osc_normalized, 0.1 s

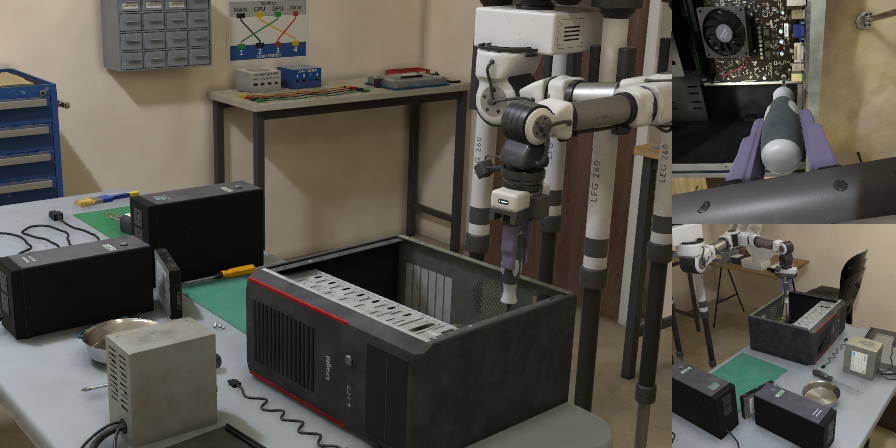R 592 312 228, 1 -2 -100, -99 -16 -1, 31. Base. Camera 1837 1256 731, -64 -71 -28, -75 67 1

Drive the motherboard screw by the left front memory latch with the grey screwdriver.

[0.000, 0.000, 0.000, 0.007, -0.012, -0.350, 0.61, 0.000, 0.000, 0.000]
